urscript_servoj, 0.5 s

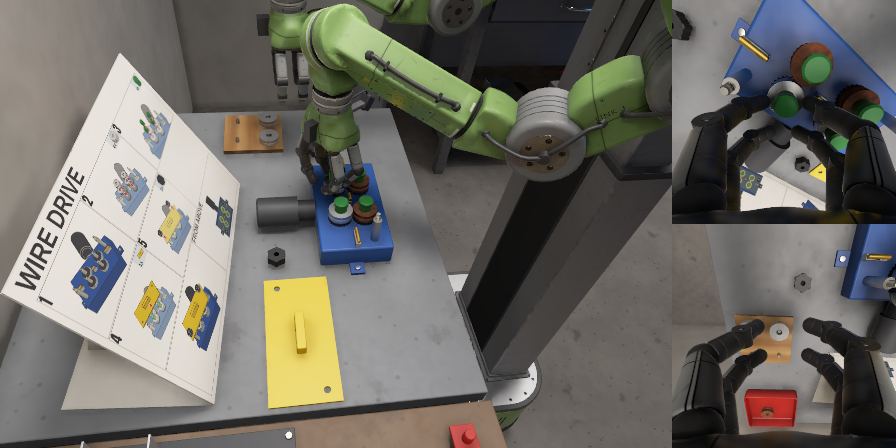R joints -8 -18 61 75 107 162 22, 453 -144 140, 0 0 -100, -6 100 0, 38, tips 18 -27 147, 18 27 147, -18 27 146, -18 -27 147. L joints -26 -21 51 79 125 142 96, 401 41 75, 0 0 -100, -57 82 0, 30, tips 19 25 146, 18 -22 146, -18 -16 145, -18 16 146. Torso joints 816. Base. Camera 498 650 635, -13 -66 -74, -99 13 6
servoj([-0.1431, -0.3139, 1.0615, 1.3051, 1.8716, 2.8350, 0.3849]) # right
rq_move(179) # right
set_thumb([0.018, -0.027, 0.147]) # right
set_index([0.018, 0.027, 0.147]) # right
set_middle([-0.018, 0.027, 0.146]) # right
set_ring([-0.018, -0.027, 0.147]) # right
servoj([-0.4532, -0.3637, 0.8945, 1.3853, 2.1817, 2.4700, 1.6710]) # left
rq_move(193) # left
set_thumb([0.019, 0.025, 0.146]) # left
set_index([0.018, -0.022, 0.146]) # left
set_middle([-0.018, -0.016, 0.145]) # left
set_ring([-0.018, 0.016, 0.146]) # left
set_torso([0.816])
set_base([0.000, 0.000, 0.0000])

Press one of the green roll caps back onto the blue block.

rq_move(178) # right
set_ring([-0.018, -0.027, 0.146]) # right
servoj([-0.4564, -0.3847, 1.0010, 1.3489, 2.0975, 2.5780, 1.5812]) # left
rq_move(187) # left
set_thumb([0.019, 0.025, 0.147]) # left
set_index([0.018, -0.025, 0.147]) # left
set_middle([-0.018, -0.024, 0.146]) # left
set_ring([-0.018, 0.024, 0.147]) # left
set_base([0.000, 0.000, 0.0001])
